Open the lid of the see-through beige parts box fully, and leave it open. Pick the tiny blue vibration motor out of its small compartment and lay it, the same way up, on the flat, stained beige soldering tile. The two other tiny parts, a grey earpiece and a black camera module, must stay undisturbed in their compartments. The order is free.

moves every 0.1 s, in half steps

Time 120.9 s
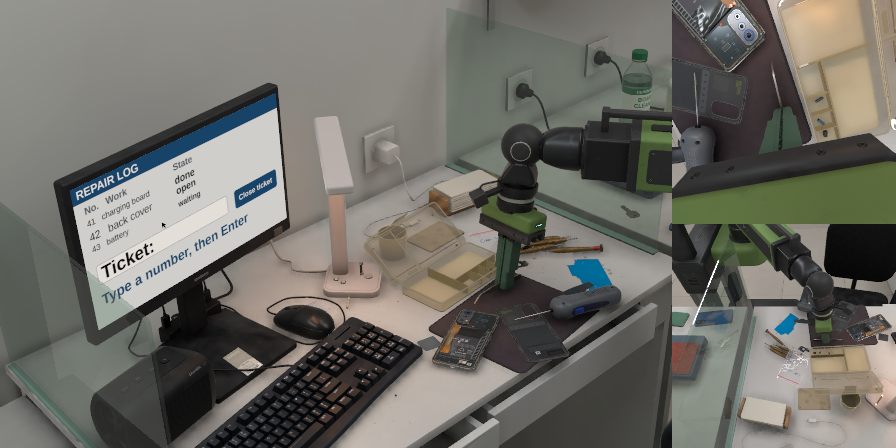C530 R560755630489599491436500577002e591689629

R500498500
hold
hold
R500500500500500500506
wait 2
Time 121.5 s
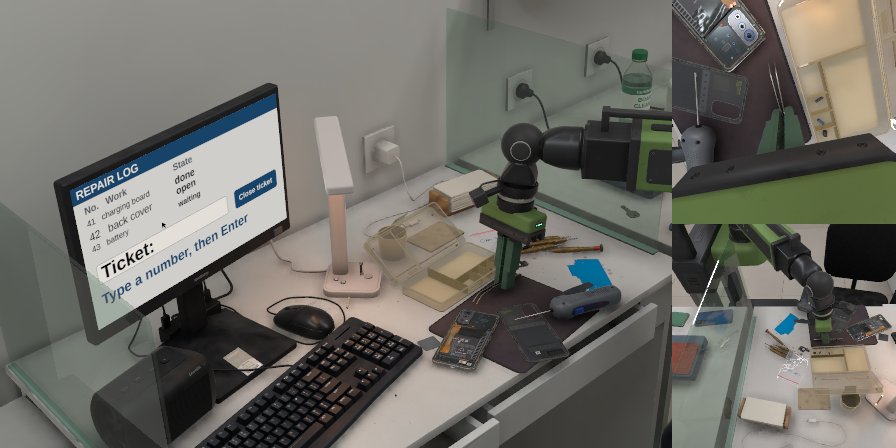C530 R560755630489599491436500577005e591688629

hold
hold
hold
R500500500500500500497
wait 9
R500498500
R500486500e498486501
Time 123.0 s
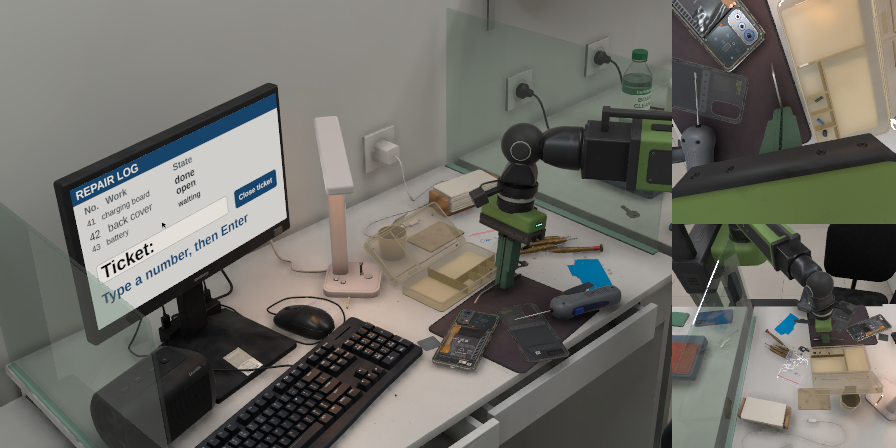C530 R560755630489599491436500577001e591688629

R500468500e498468501
R500448500e499452503
R500438500e498442501
R500440500e498440501
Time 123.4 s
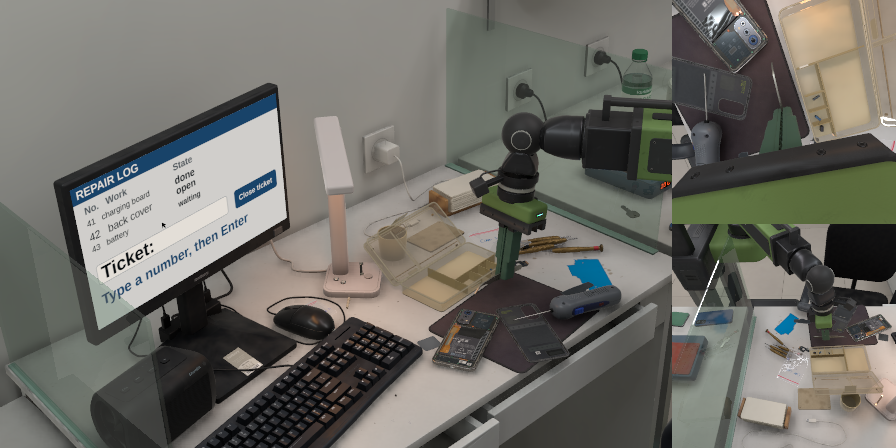C530 R560749630489599491436500577001e591682629

R499452498e497452499
hold
hold
R500498500
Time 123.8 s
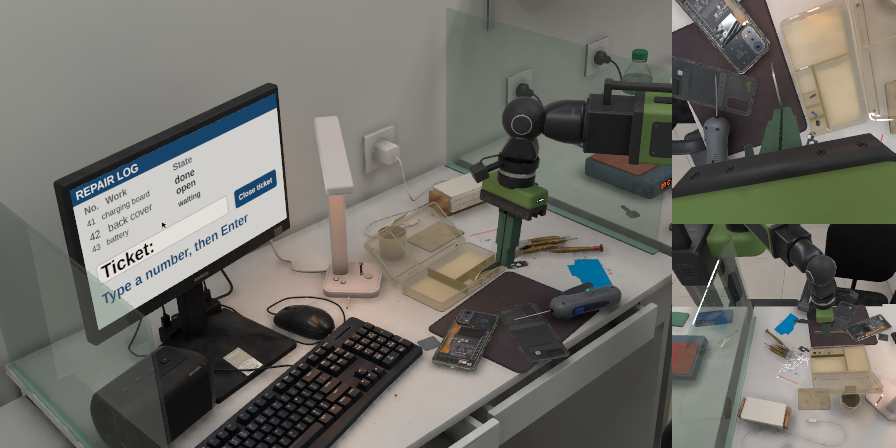C530 R560743630489599491436500577001e591676629

hold
hold
R507502514506502494500
R515504526509504489500
R522504540514508481500
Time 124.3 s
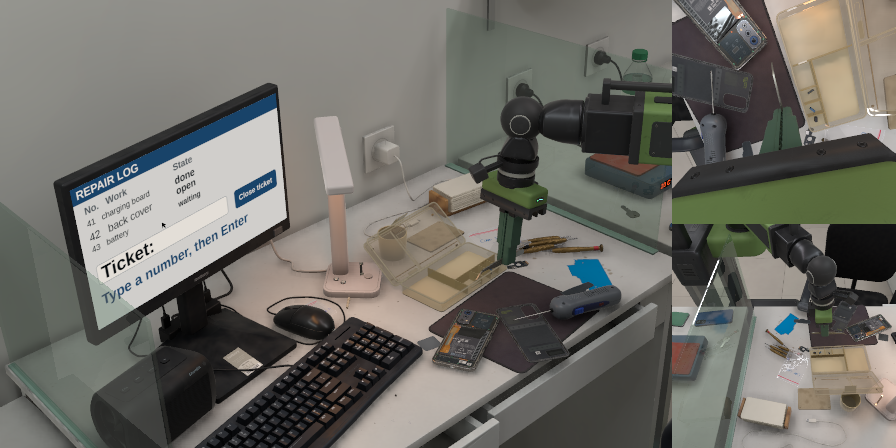C530 R561743632492600494437500577001e591676629

R527502547518510476500
R531500554521510474500
R532496558521510471500
R533492560523512470500
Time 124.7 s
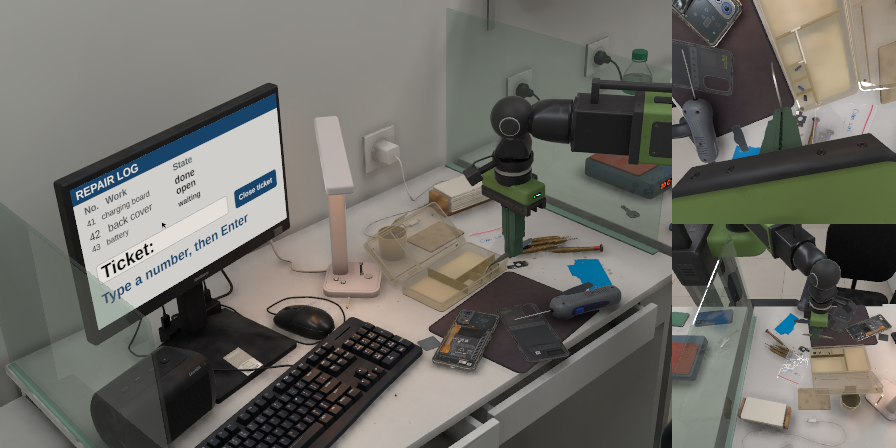C530 R566743640506600504441500581001e587676630

R533486560522512468500
R529482558522512468500
R527480554521510471500
R522480548518510473500
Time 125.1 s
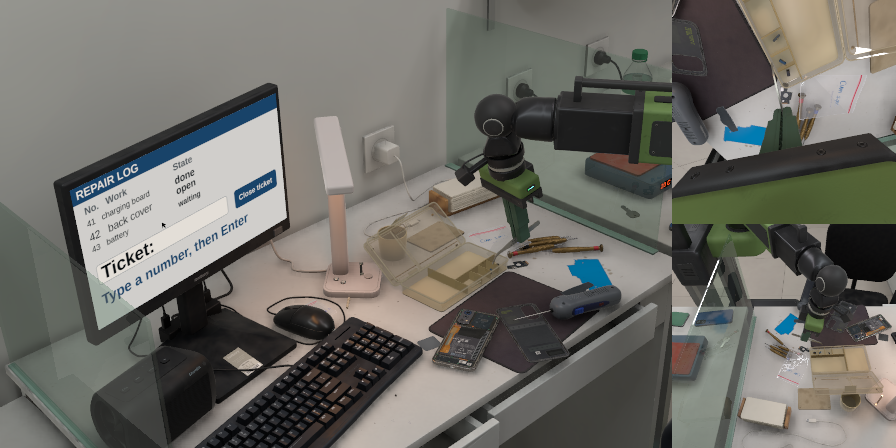C530 R571741649523596514446500584001e580676632

R521480542516508477500
R515484529512506482500
hold
hold
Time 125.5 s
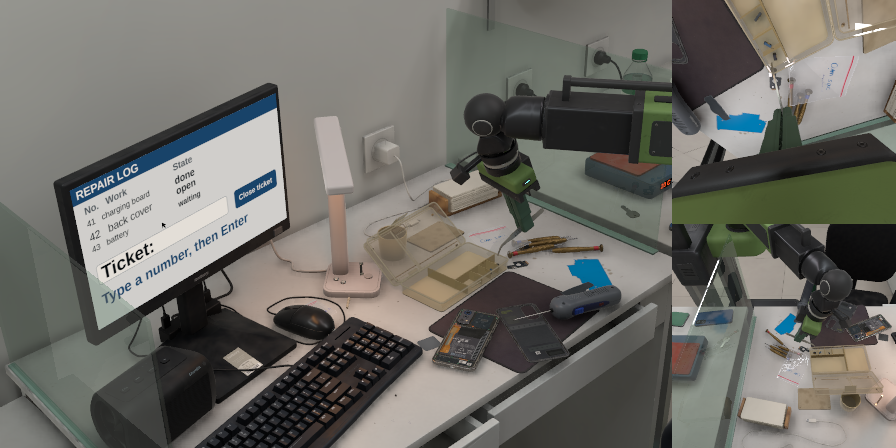C530 R573739654532593519449500586001e576676634

hold
hold
R500502500
R500512500e500512500
R500526500e500526500
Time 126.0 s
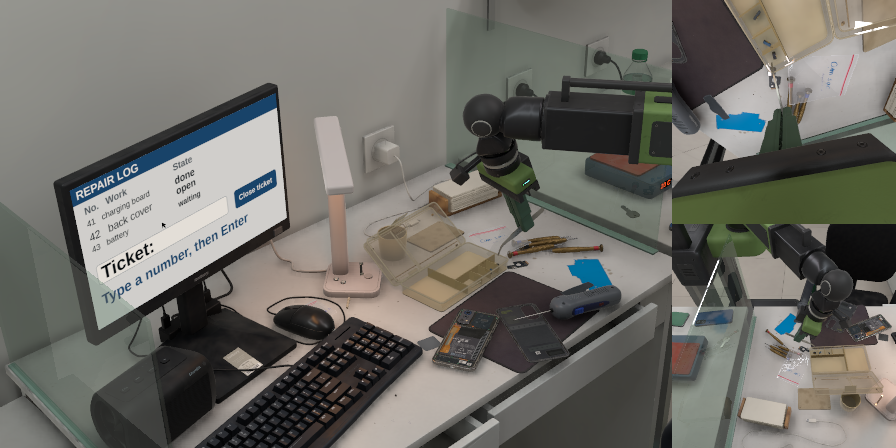C530 R573739654532593519449500586001e575677634

R500540500e500540500
R500544500e500544500
R499536498e500536500
hold
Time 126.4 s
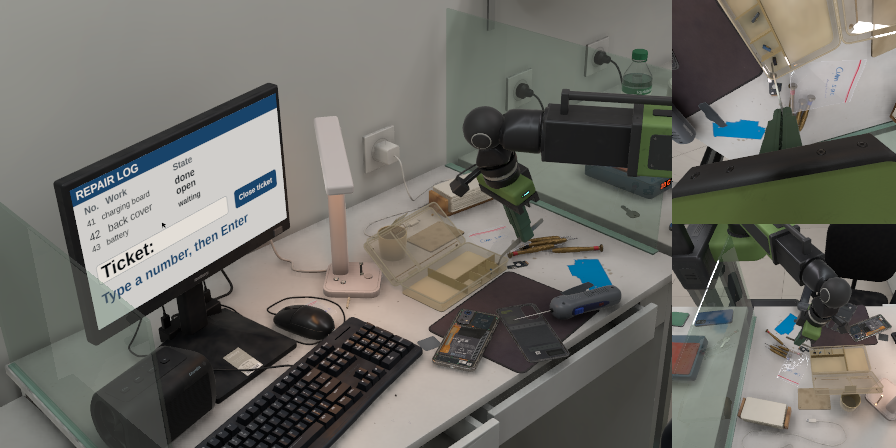C530 R573745654532593519449500586001e575683634

hold
hold
hold
R499500503
R498500504
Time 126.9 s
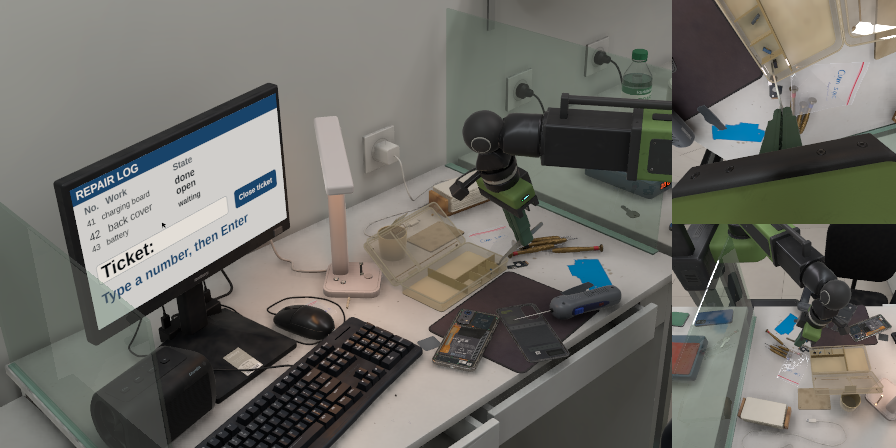C530 R573746654532593519449500586001e575684634

hold
R496500505
R496500505
R497500507
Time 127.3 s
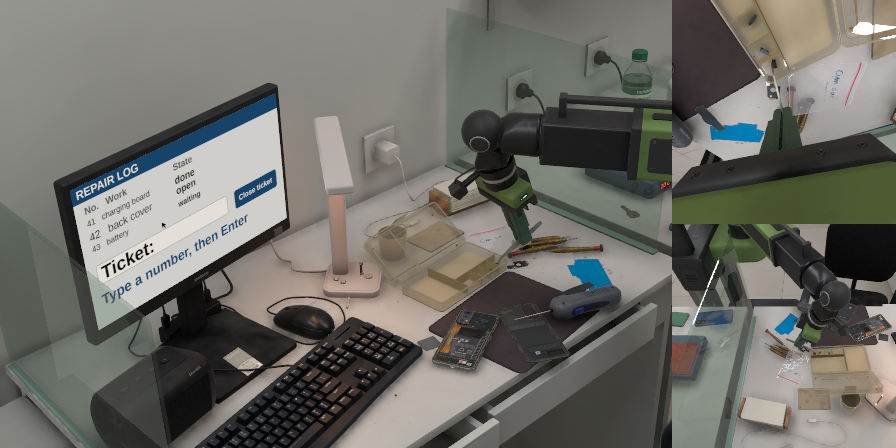C530 R573746655532593519449500586001e575684634

R497500507
hold
hold
R499498498
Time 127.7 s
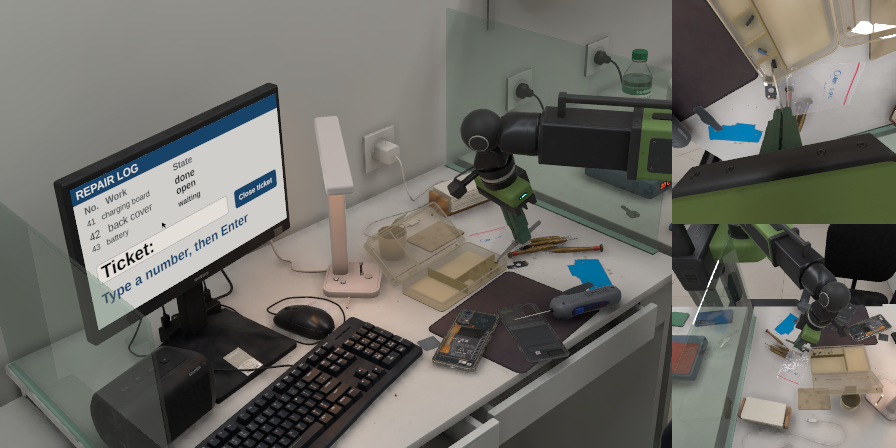C530 R572746655532593519449500586001e575684635

R498490497504500492500
R494480494510500483500
R491474494513500477500
R490470492515500476500
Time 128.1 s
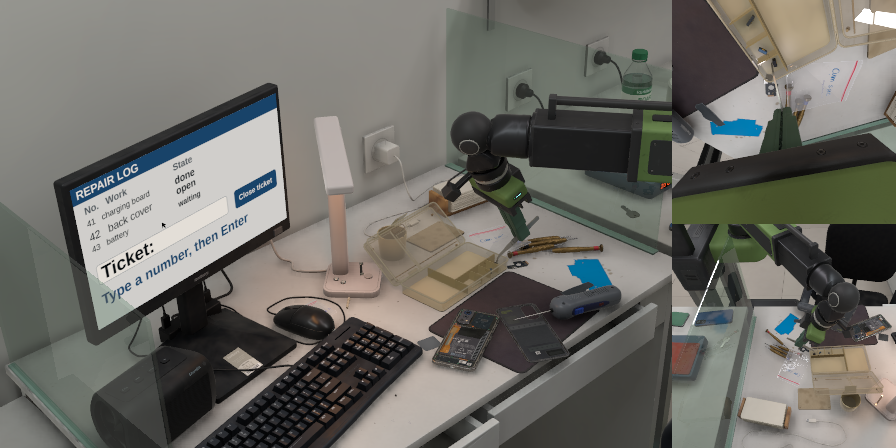C530 R572743655540589524449500586001e570684633

hold
hold
R499492498
hold
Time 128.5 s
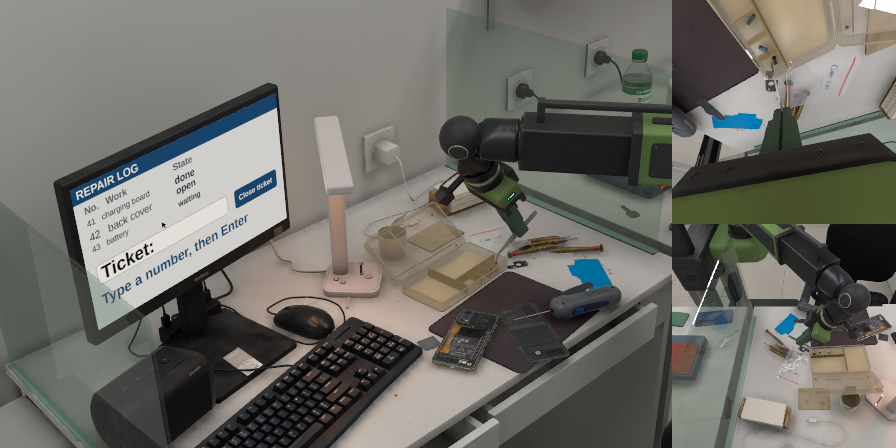C530 R571741654545585527449500586001e565684630

hold
hold
R500500500
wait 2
R499500506
R498500511
R496500515
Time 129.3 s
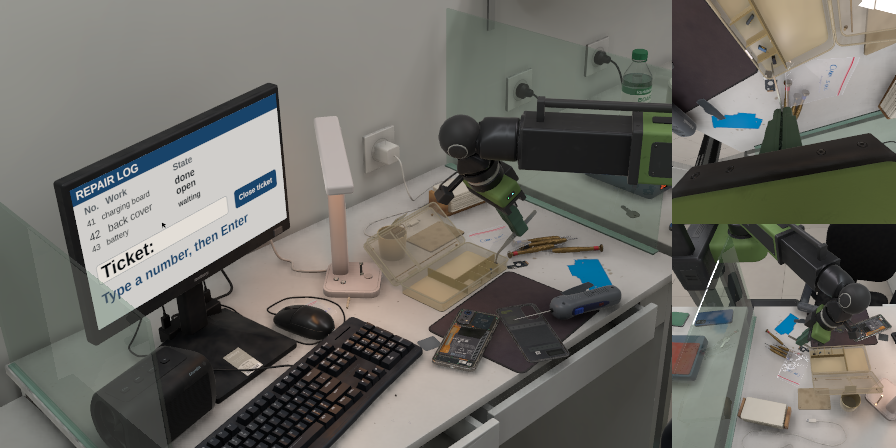C530 R571741655545585527449500586001e565684631

R496502515
R498508511498500504500
R501512509496500508500
R503514505493500512500
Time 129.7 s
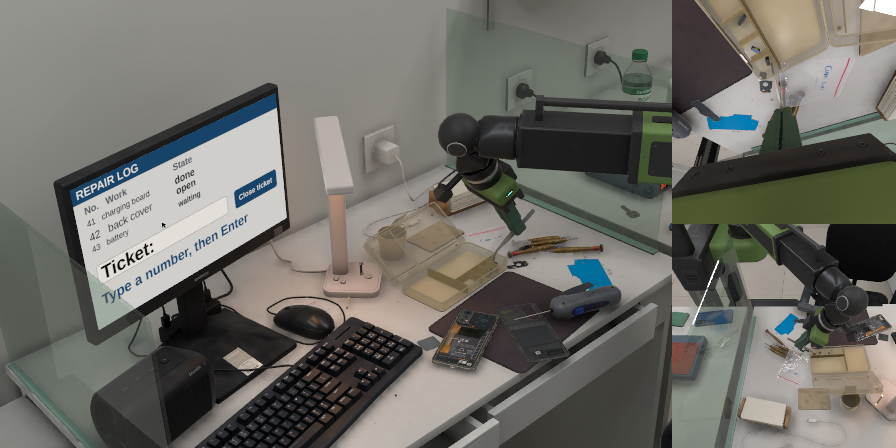C530 R570742657543586526449500586001e565684633

R505514504493500512500
R503510501
R503506498
R502502496
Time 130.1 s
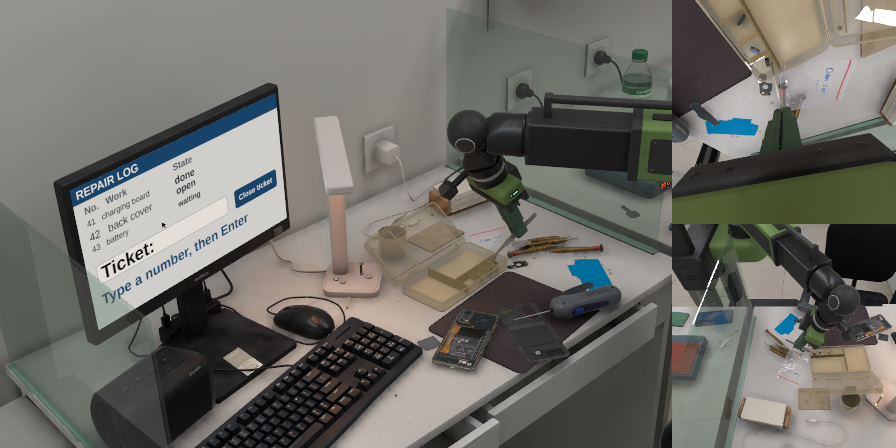C530 R571743657539589523449500586001e569684635

R501500494501500497500
R501498494
R499496496502500496500
R499496496
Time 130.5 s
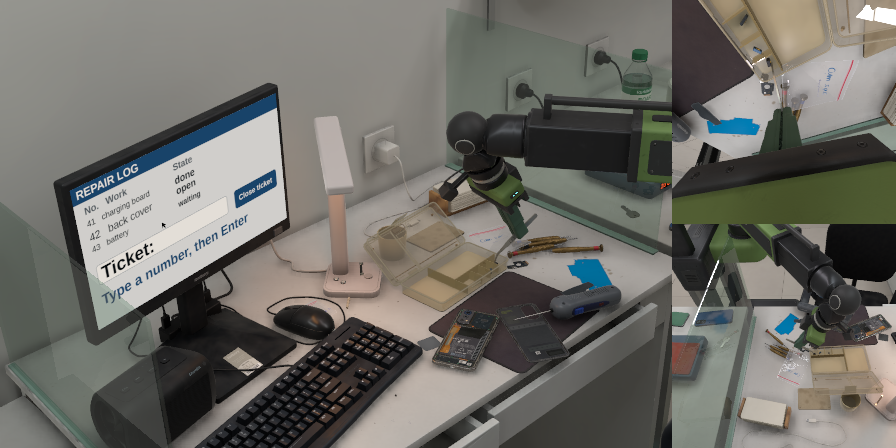C530 R571743656540589524449500586001e569684634

R502494496
R502496496502500499500
R502496496
R502498496
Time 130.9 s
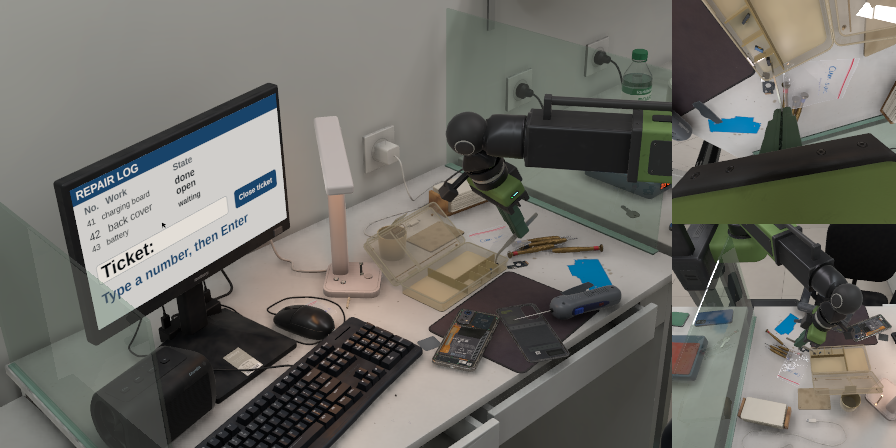C530 R571743656541588524449500586001e568684633

R502498496501500497500
R501496497502500496500
R498494497501500494500
R497494499502500496500
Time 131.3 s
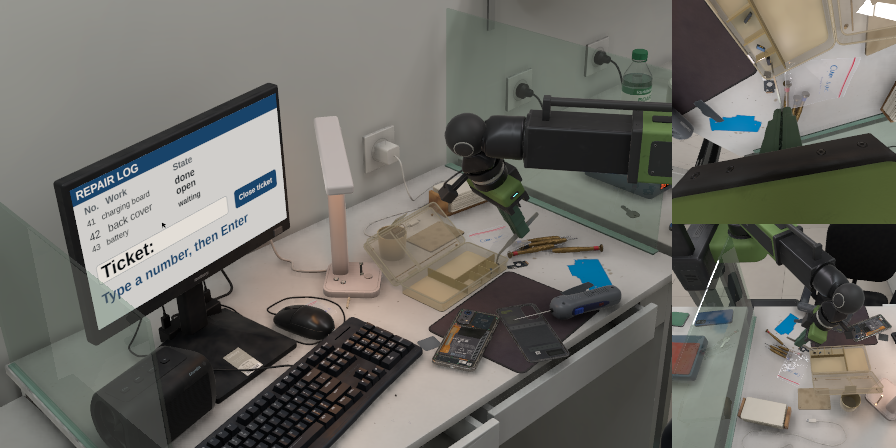C530 R572742655542587525449500586001e568684632

hold
hold
hold
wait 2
R499496498502500496500
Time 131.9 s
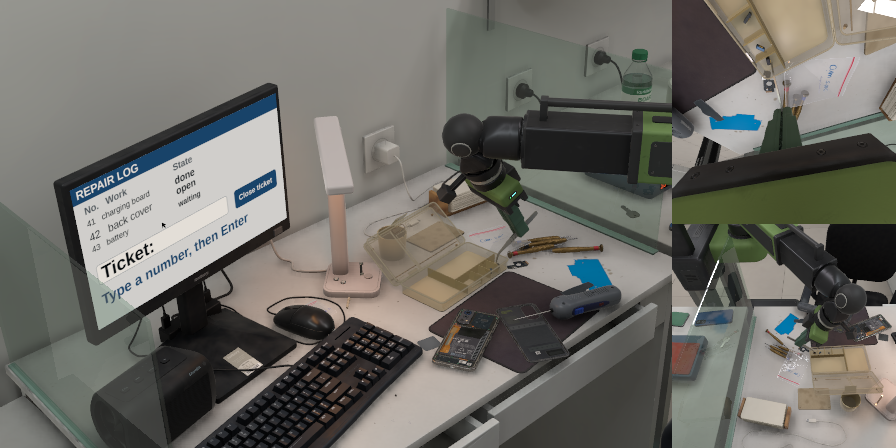C530 R571742655543587526449500586001e567684632

R498492497504500495500
R498492494
R501496490502500496500
R503498486
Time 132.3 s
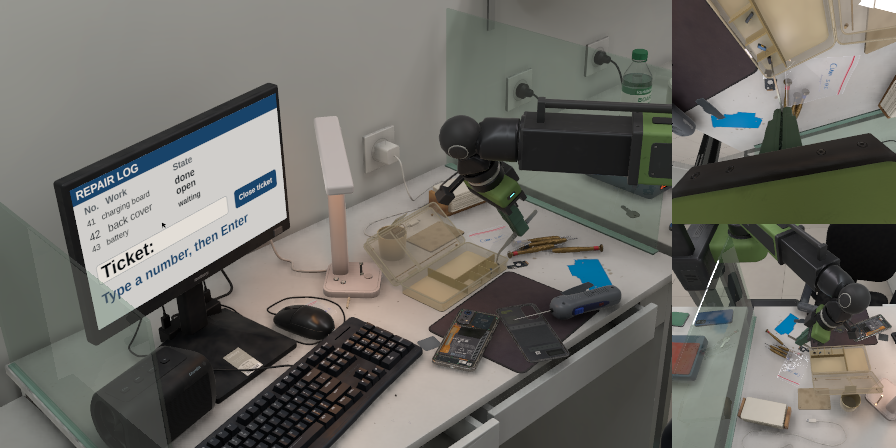C530 R571741654545585527449500586001e565684630

R505502487498500501500
R509512492494500509500
R509520499491500516500
R509526503489500519500
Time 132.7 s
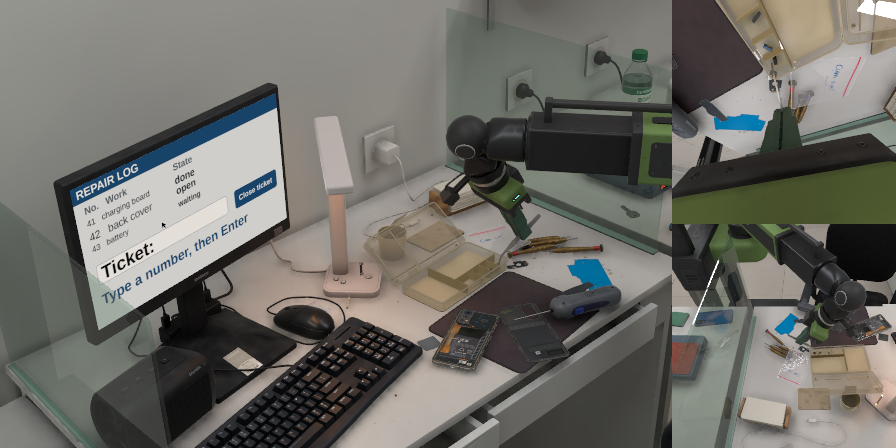C530 R572743653541588525449500586001e568684630

R508524504487500521500
R505518504
R501510504494500509500
R496504505
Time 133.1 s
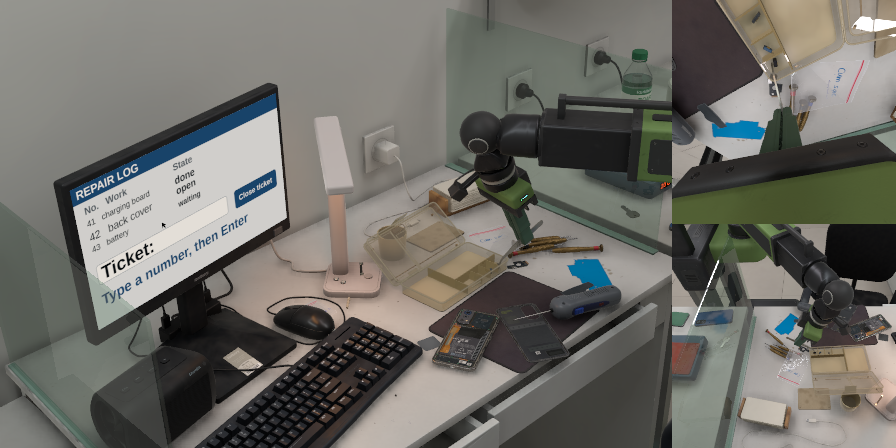C530 R573745654534592520449500586001e574684633

R496502505
R496500508
R496500508
R496500508
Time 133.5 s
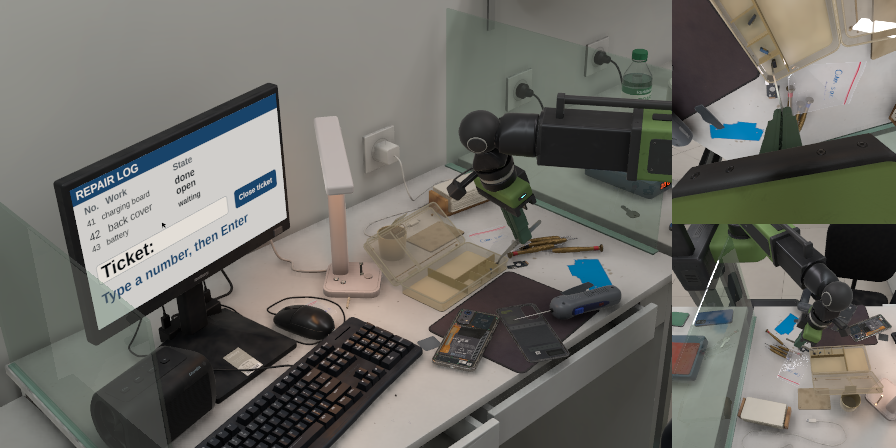C530 R572745655534592520449500586001e574684634

R497500507
hold
R500498500
R498490497504500492500
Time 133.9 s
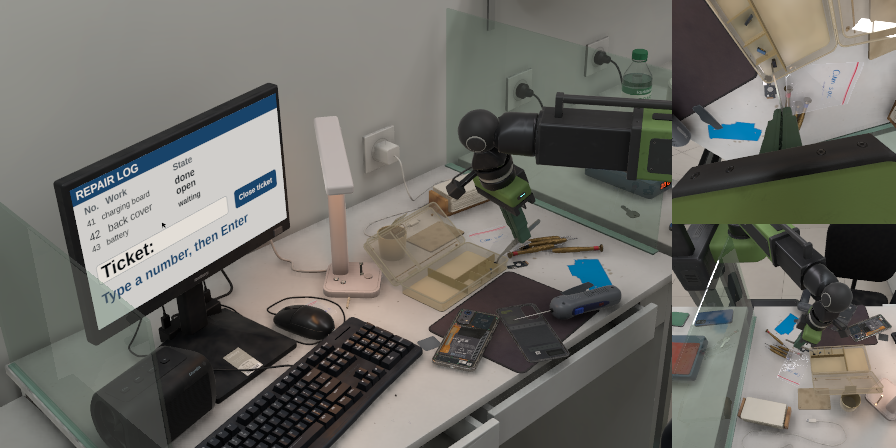C530 R572745655534592520449500586001e574684635

R495482496510500486500
R492476496511500481500
R492476496511500481500
R493482497509500484500
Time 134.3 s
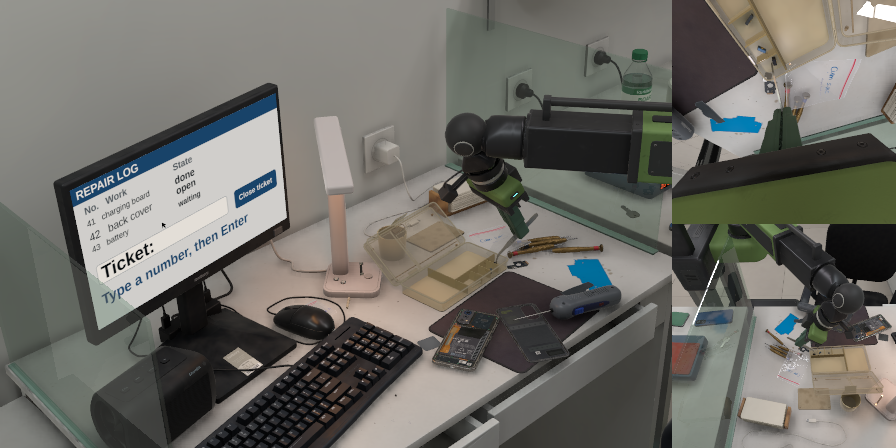C530 R571743655541588524449500586001e568684632

R496488501
hold
hold
hold
R501500502
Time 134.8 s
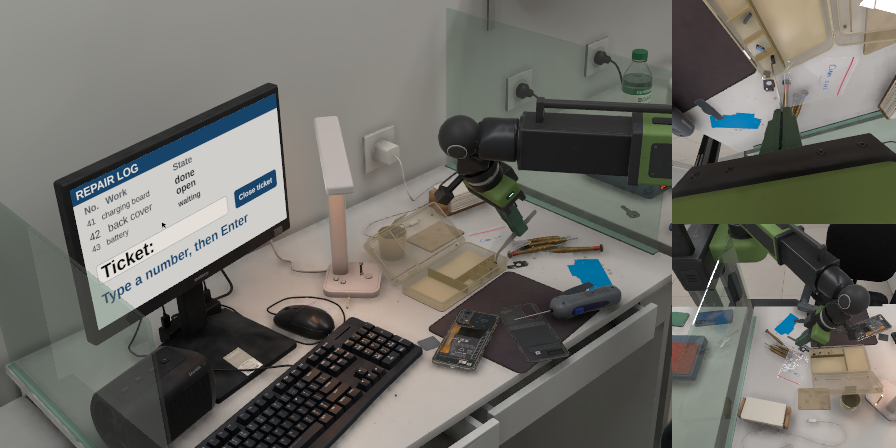C530 R571741655545585527449500586001e565684631

hold
R502502503498500504500
R502504503
R502506503496500505500
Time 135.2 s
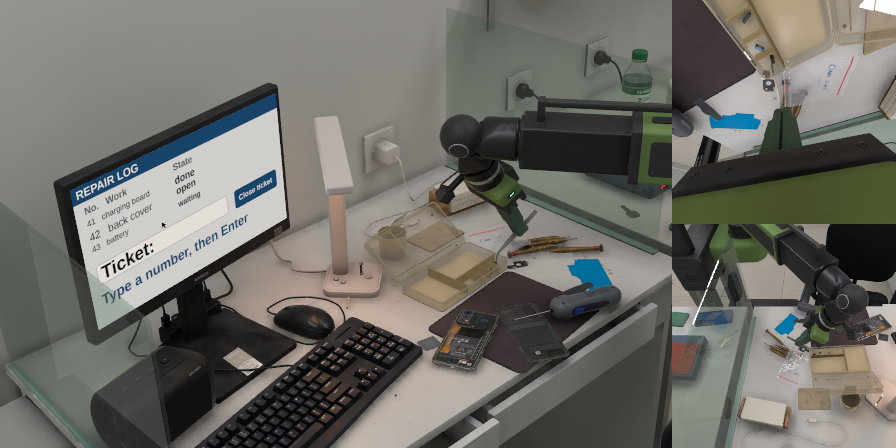C530 R571741655544586526449500586001e566684632

R501506502496500505500
R501506502
R500504500498500504500
R500504500
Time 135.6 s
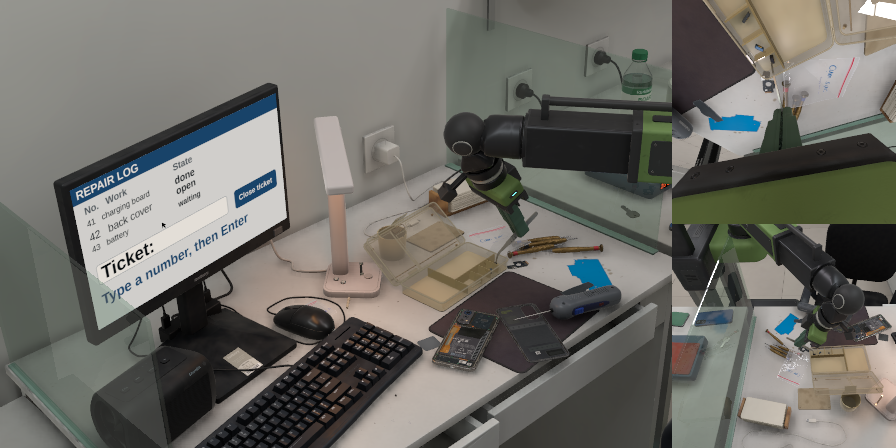C530 R571742656542587525449500586001e567684633

R501502497
hold
R501500497
R501500497
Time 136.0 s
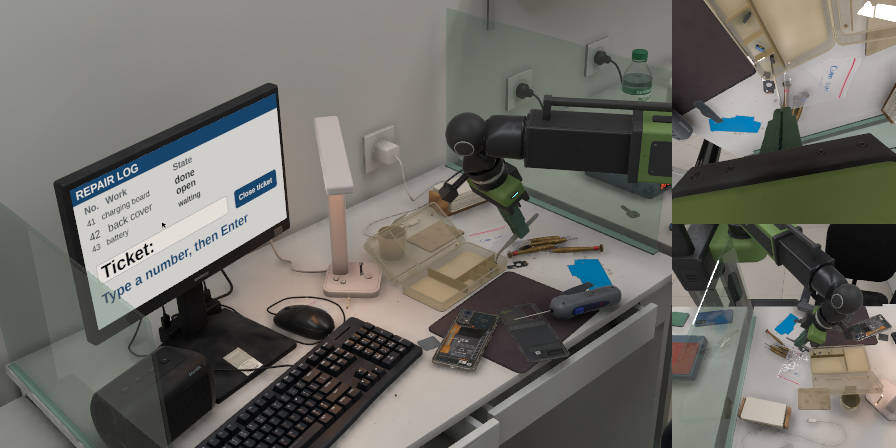C530 R572743655541588524449500586001e568684633

hold
R501500497500500500500
hold
hold
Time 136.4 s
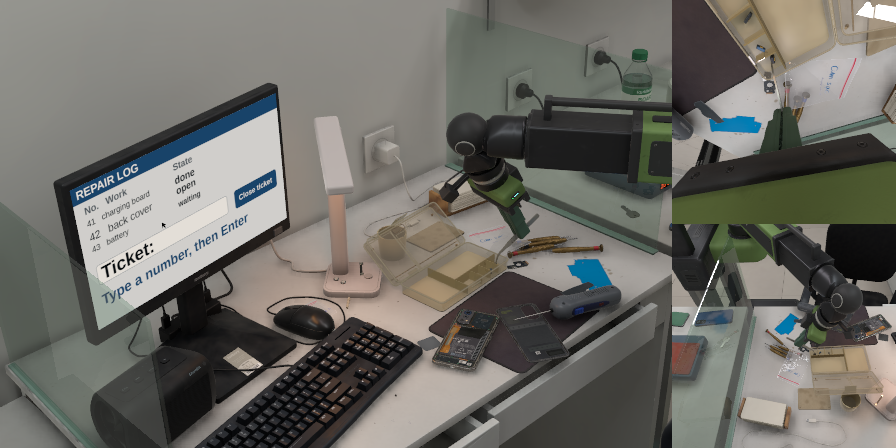C530 R572743655541588524449500586001e568684633

hold
hold
hold
hold
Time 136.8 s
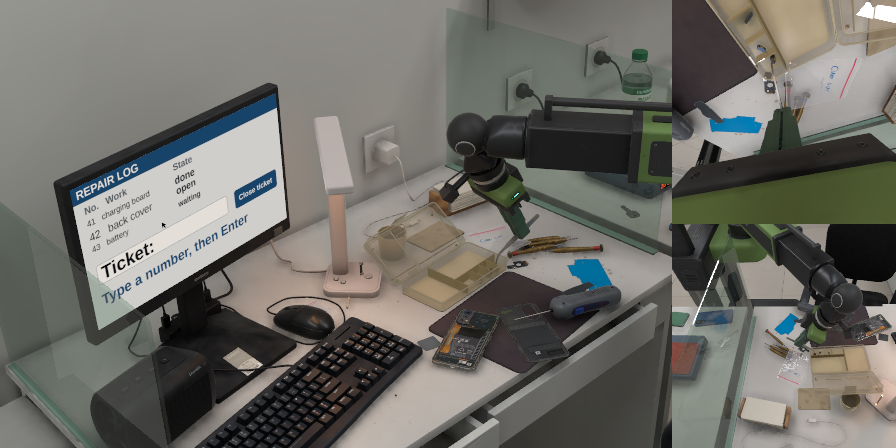C530 R572743655541588524449500586001e569684633

hold
hold
hold
hold
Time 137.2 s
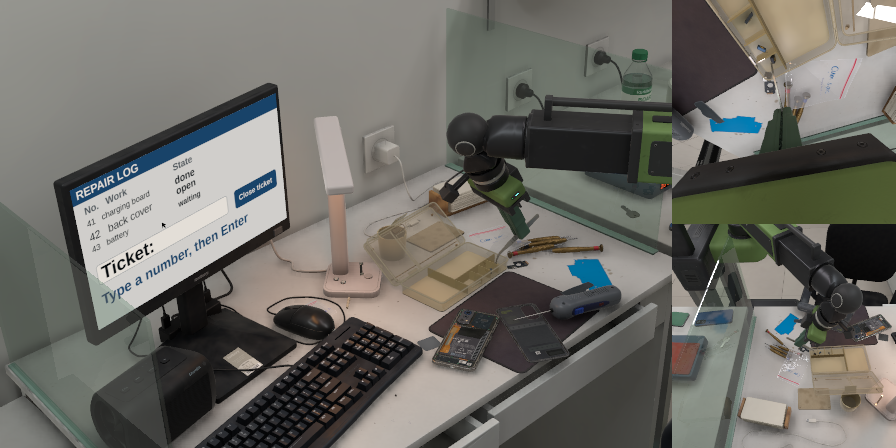C530 R572743655541588524449500586001e569684633

hold
hold
hold
hold
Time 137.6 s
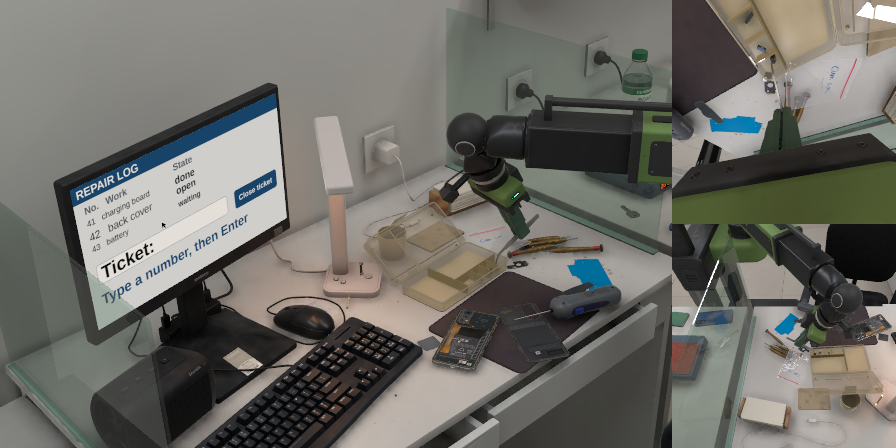C530 R572743655541588524449500586001e569684633

hold
hold
hold
hold
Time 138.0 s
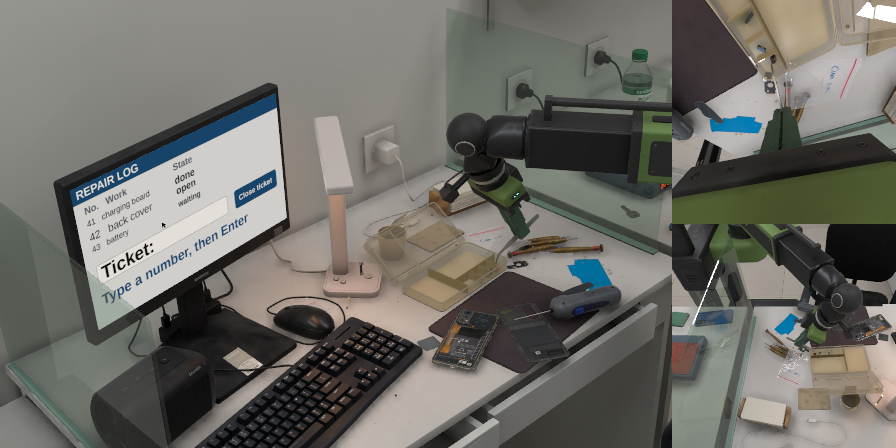C530 R572743655541588524449500586001e569684633

R500498500
R500496500502500499500
hold
hold
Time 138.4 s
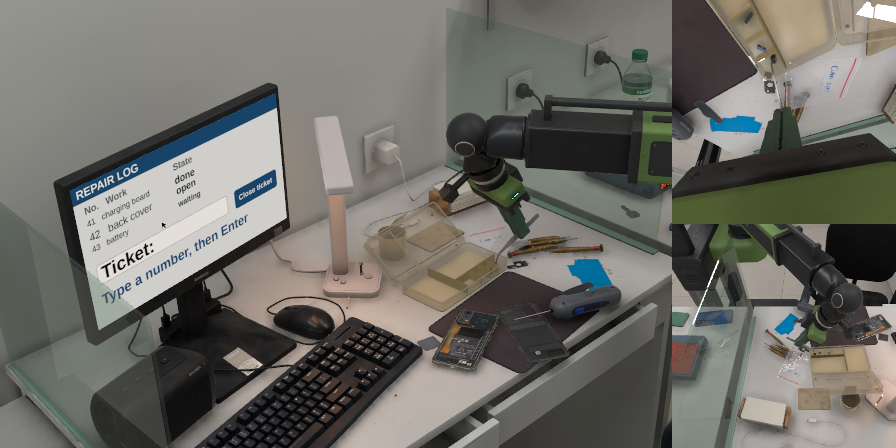C530 R572743655541588524449500586001e568684632

R501500497
hold
hold
R502502499498500501500
